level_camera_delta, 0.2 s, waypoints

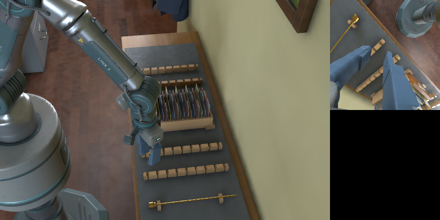R -54 908 677, -2 100 1, -60 -2 80, 32. Base. Camera 1041, 0 73 69, 100 -1 0

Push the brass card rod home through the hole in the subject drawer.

R503511455499519499500
